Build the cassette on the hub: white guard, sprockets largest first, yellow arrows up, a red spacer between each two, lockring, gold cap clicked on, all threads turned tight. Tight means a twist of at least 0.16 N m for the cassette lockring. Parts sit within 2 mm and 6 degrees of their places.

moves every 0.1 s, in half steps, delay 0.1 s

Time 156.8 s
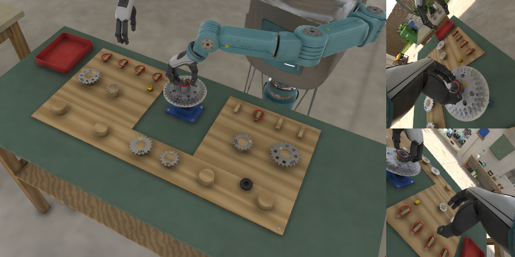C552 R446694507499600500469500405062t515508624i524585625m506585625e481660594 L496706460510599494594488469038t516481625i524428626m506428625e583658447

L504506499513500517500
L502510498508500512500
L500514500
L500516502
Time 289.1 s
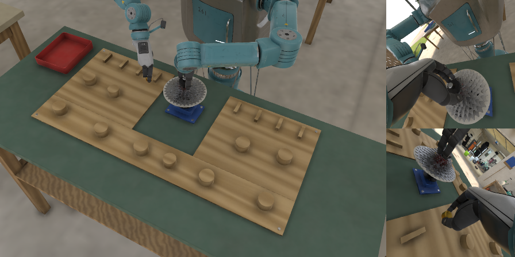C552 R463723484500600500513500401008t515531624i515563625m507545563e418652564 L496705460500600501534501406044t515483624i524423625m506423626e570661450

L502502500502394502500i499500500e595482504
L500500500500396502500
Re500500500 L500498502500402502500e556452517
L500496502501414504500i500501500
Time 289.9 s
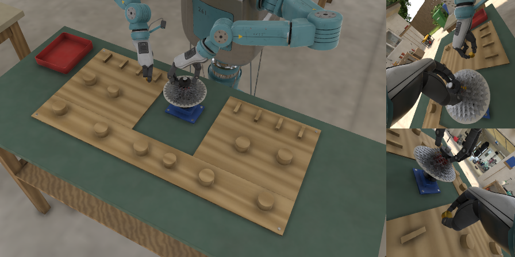C552 R463723484500600500513500401008t515531624i515563625m507545563e418653564 L496705460499600500598501518044t516483624i524424625m506423626e592648453

Rt501517495 L498498502500404502500
L498500500500396502500
L496500499498392500500e394466512
L498500500498392498500t500495500i500505500m500505500
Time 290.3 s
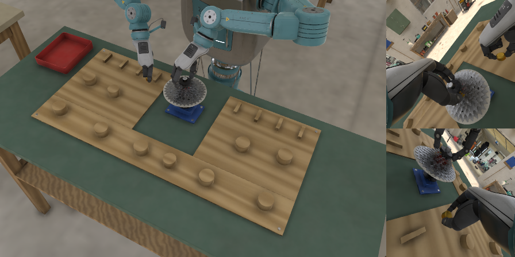C552 R463723484500600500513500401009t515531624i515563625m507545563e418652564 L496704460498600499564502577044t516483624i524424625m506423626e581645453

L498500500500392498500
L500500500500406500500t500495500i500505500m500505500e412492524
L500500500498444500500i500501500m500501500
L502500500500494498500t500494499i500502499m500502499
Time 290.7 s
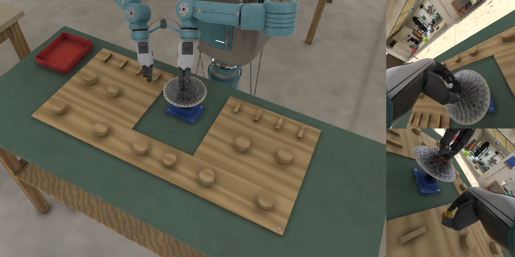C552 R463723484500600500513500401009t515531624i515563625m507545563e418652564 L496704460499600498493502600036t515479625i524428626m506428626e559641457

L502500500500552498500t501489498i500504499m500504498
L502500500500592498500t501490498e586504478
L502500500500608500500t500489498i499506499m500506499
L502500500500610500500
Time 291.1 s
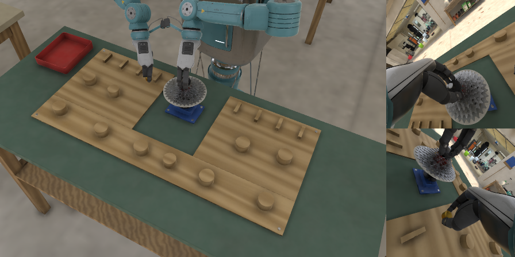C552 R463723484500600500513500401009t515531624i515563625m507545563e418652564 L496704460500600498530502595034t516478624i524429625m506428625e572642454

L502500500500612500500e608532488
L502500500502608500500t499491498i500505499
L502500500502596500500t499492498m500504498e569520501
L502500498502586500500t499493499i500504500m500504499
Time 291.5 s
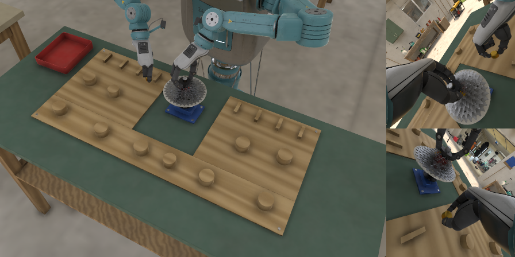C552 R463723484500600500513500401009t515531624i515563625m507545563e418653564 L496704460499600499589501546033t516477624i524429625m506428625e590648453

L500500498500584502500t499494499
L500500498500582502500i499504499e507524493
L500500498502582500500t499494499m500504499
L500500498502588500500t499495499i499503499m500503499
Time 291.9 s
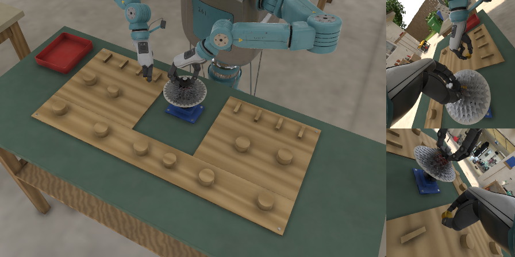C552 R463723484500600500513500401009t515531624i515563625m507545563e418652564 L496704460498600499599502487034t516478624i524429625m506428625e592653452

R500500500 L500500498502594500500e449528488
L500500498500600500500
L498500498500606500500t499494499i500504500m500504499
L498500498502608500500t499493499i500505500m500505499
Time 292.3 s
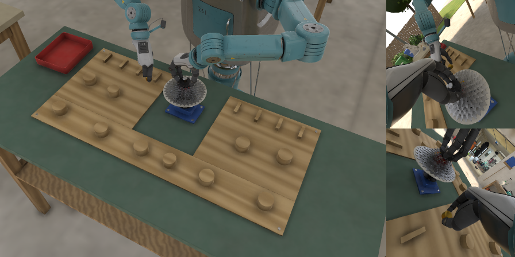C552 R463723484500600500513500401009t515531624i515563625m507545563e418652564 L497704460499600501574501432034t516478624i524429625m506428625e583658450

L498500500500610498500i500505499e390506512
L498500500498610498500
L498500500498610500500t498495499i499503499m500503499
L498500500500582500500
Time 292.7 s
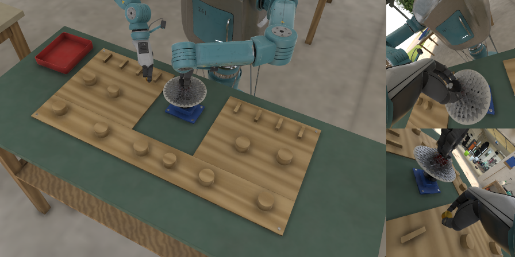C552 R463723484500600500513500401009t515531624i515563625m507545563e418652564 L496704460500600502492502400034t516478624i524429625m506428625e555661453

L498500500500538498500t498496499e462494515
hold
Lt499494499
Lt499493499
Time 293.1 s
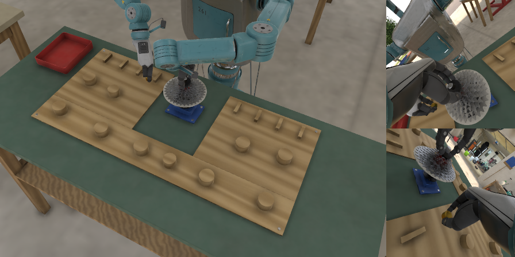C552 R463723484500600500513500401009t515531624i515563625m507545563e418652564 L496704460501600502466502406034t516478624i524429625m506428625e551660455

Lt499497500i500502500m500502500
L500498500500498500500t500501500i500499500m500499500
L500498500500494500500
L500500500500490500500t500502500i500498500m500498500
L500500500500464500500t500502500i500498500m500498500
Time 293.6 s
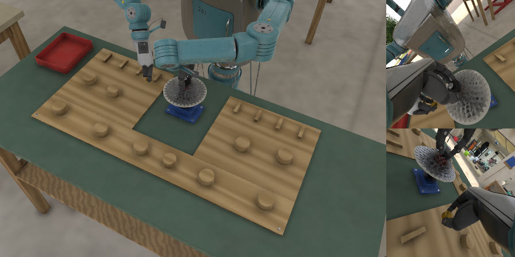C552 R463723484500600500513500401009t515531624i515563625m507545563e418652564 L496704460501600502470502405037t516479625i524428625m506427626e552660454

L500500500500426500500t500504500i500497500m500497500
L502500500500402500500t500503500i500497500e596494476
L502500500500394500500
L502500502500392500500
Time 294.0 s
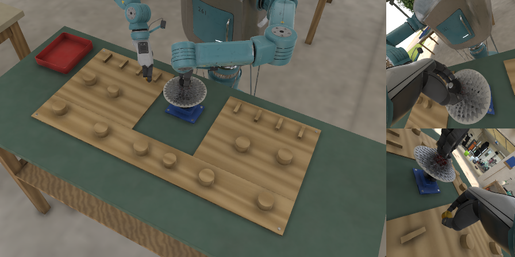C552 R463723484500600500513500401009t515531624i515563625m507545563e418652564 L496704460500600501533501406044t516483625i524424625m506424626e569660450

L502502500502392502500e602484497
L502500500502394502500
L502498502500396502500
L500500502500404502500e554454514
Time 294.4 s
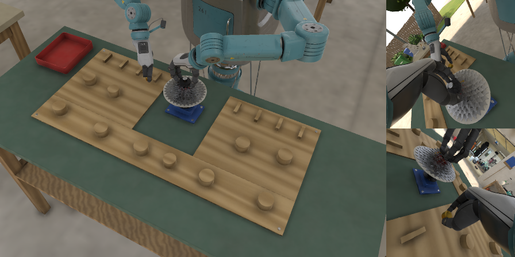C552 R463723484500600500513500401009t515531624i515563625m507545563e418652564 L496704460500600500590500457044t516483625i524424625m506424626e588655451

L500500502501414504500
L500498502502422502500
L500500502500422500500
L500500500500422500500e485490501
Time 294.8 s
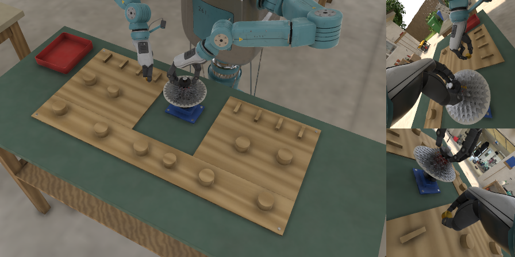C552 R463723484500600500513500401009t515531624i515563625m507545563e418652564 L496705460499600499599501516044t516483625i524424625m506424626e592645454

L498500500500418502500e471512492
L498500498500408502500
L498498500500398500500
L498498502500394500500
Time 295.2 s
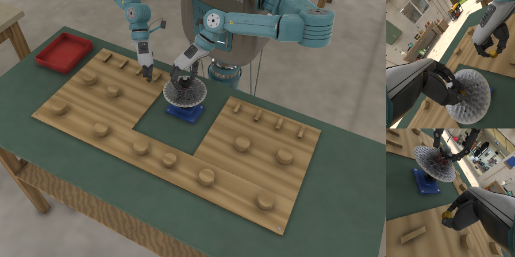C552 R463723484500600500513500401009t515531624i515563625m507545563e418652564 L496705460499600499575502566044t516483625i524424625m506424626e586646453

L496500499500392500500t500496500i500503500m500503500e389472517
L498502498500392500500t500494500i500505500m500505500
L500500500498398498500t500498500i500502500m500502500e401486526
L500500502498432498500t500495499i500501499m500502499
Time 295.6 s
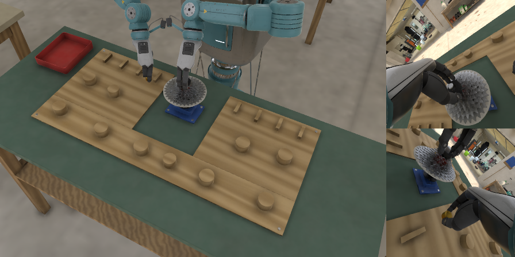C552 R463723484500600500513500401009t515531624i515563625m507545563e418652564 L496704460499600498497502600037t515480625i524428625m506427626e560641457

L500500502500476498500t500492498i500502499m500503498
L502502500500534498500t501487497i499506499m500506498
L502500500500584500500t501489498
L502500500500606500500e603514475
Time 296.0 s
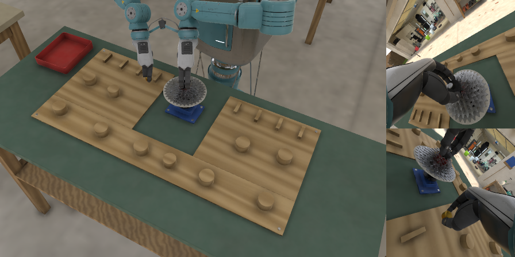C552 R463723484500600500513500401009t515531624i515563625m507545563e418652564 L496704460500600498505502600033t516477624i524429625m506428625e560641457

L502500498500610500500
L502500500500612500500t499489498e608528488
L502500500502610500500
L502500498502600500500e575524500
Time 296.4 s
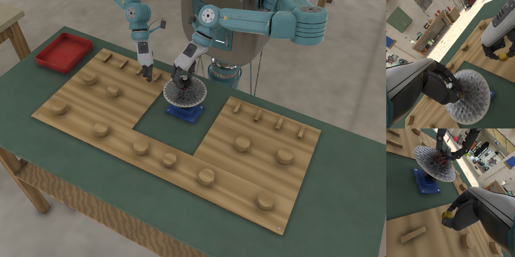C552 R463723484500600500513500401009t515531624i515563625m507545563e418652564 L496704460499600499581502558033t516477624i523429625m506428625e586647453

L500500498500590500500
L500500498500584500500
L500500498502582502500e511526494
L500500498502582502500e497522493
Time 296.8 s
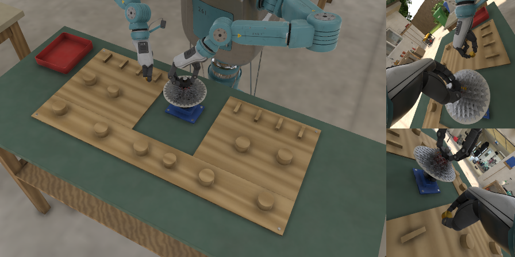C552 R463723484500600500513500401009t515531624i515563625m507545563e418652564 L496704460499600500600501498033t516477624i523429625m506428625e593651452

L498500498500584500500
L498500498500590500500t499491498
L498500498502598500500
L498500498502604500500e416522492
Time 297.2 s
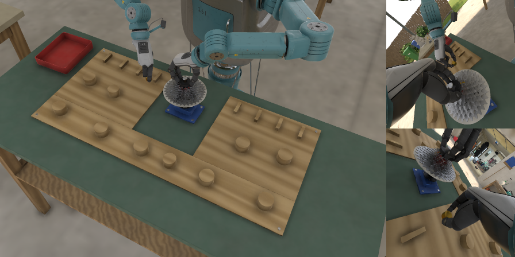C552 R463723484500600500513500401009t515531624i515563625m507545563e418652564 L497704460498600500583502445033t516477624i523429625m506428625e588656450

L498500498500608498500
L498500500500610498500
L498500500500610500500e387504517
L498500500500610500500
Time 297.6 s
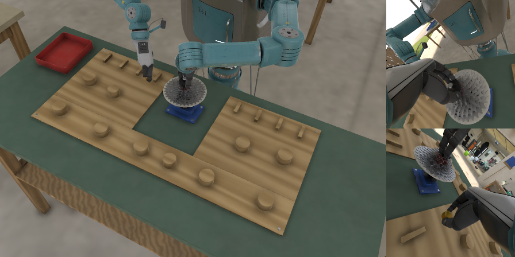C552 R463723484500600500513500401009t515531624i515563625m507545563e418652564 L496704460499600502519502402033t516477624i523429625m506428625e568661450

L498498502498594498500
L498498502498552498500
L500500502498518498500
Lt498490498m500504499
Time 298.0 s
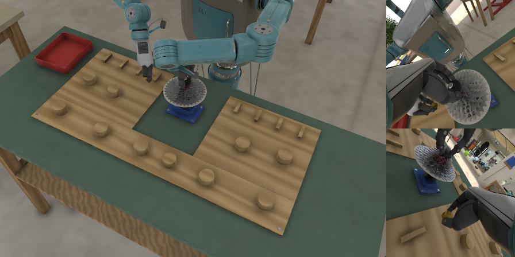C552 R463723484500600500513500401009t515531624i515563625m507545563e418652564 L496704460500600502466502406033t516477624i523429625m506428625e551661454

Lt497491498i500503499
L500498500500498500500t499495499i500502500m500502500
L500500502500496500500t500499500i500501500m500501500
L500500502500494500500t501501500i500499500m500499500
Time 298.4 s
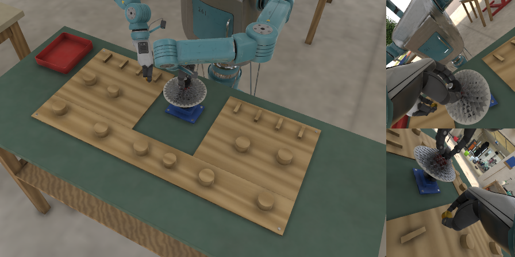C552 R463723484500600500513500401009t515531624i515563625m507545563e418652564 L496704460501600502466502406034t515478624i524429625m506428625e551661455

L500500500498492500500t501501500i500498500m500499500
L500500500498476500500t500501500i500497500m500497500e520492494
L500500500500438500500t500502500i500497500m500497500
L502500500500406500500t500502500
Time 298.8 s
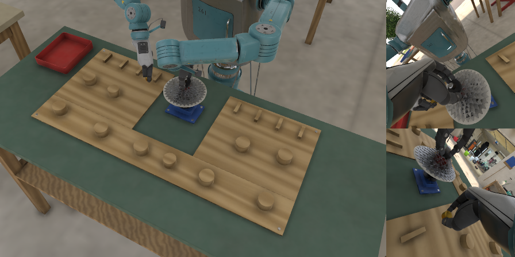C552 R463723484500600500513500401009t515531624i515563625m507545563e418652564 L496704460501600501489501401040t516480624i524426625m506425625e557660453

L502500498500394502500t500502500e606494477
L500500500500392502500i500499500
L500498502502392502500
L502500500502394502500e597480502
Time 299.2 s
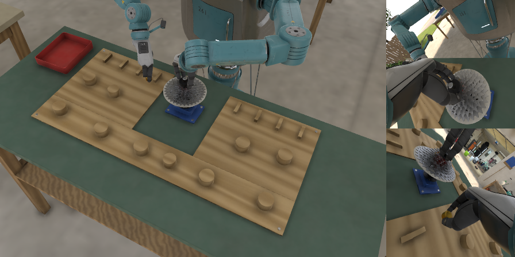C552 R463723484500600500513500401009t515531624i515563625m507545563e418652564 L496705460500600500554500416042t516482624i524425625m506424625e573659450

L502498500502396502500
Re500500500 L500498502500400502500m500499500e562454516
L500498502500410502500
L500498502502420502500e521452516
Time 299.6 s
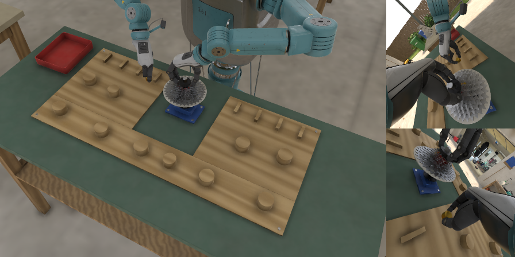C552 R463723484500600500513500401009t515531624i515563625m507545563e418652564 L496704460499600499597501476043t516482624i524424625m506424625e590653451

L500500500502424502500t499501500i500499500
L500500502500422500500e489482504
L498500502500420500500e473510493
L496500499500412502500
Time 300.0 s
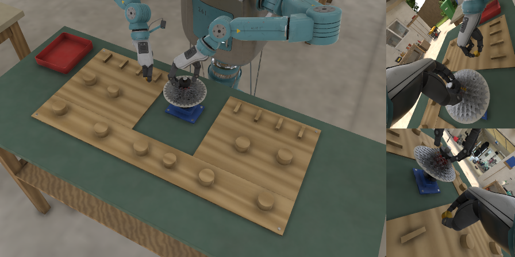C552 R463723484500600500513500401009t515531624i515563625m507545563e418652564 L496705460499600499595501532044t515483624i524424625m506424625e592645454

L498500498500400502500
L498498500498394500500
L498498500498392500500t500499500i500501500m500501500
L498500500500392500500t500495500i500504500m500505500e390478522
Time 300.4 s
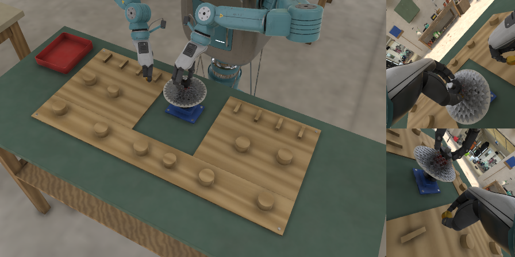C552 R463723484500600500513500401009t515531624i515563625m507545563e418652564 L496704460499600498540502592044t515483624i524424625m506424625e572642454

Rt503517495 L498502500500394500500
L500500500498420498500t500495500i500504500m500504500
L500500502498460498500t500498500i500499500m500499500
L500500500500518500500t501495499i500501500m500502499
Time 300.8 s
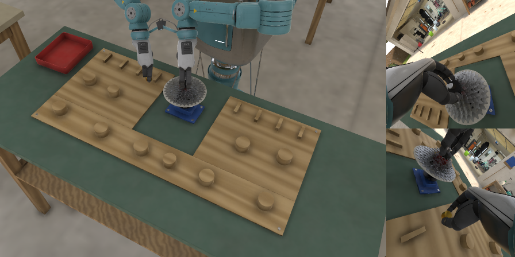C552 R463723484500600500513500401009t516531624i515563625m507545563e418652564 L496704460500600497486503599036t515479624i524428625m506428625e558641457

L502502500502572500500t501494499e566496484
L502500500500602498500t501495499i500502500
L502500500500610498500t499495499i500502500m500503500
L502500500500610500500t498494499i500503500m500504500
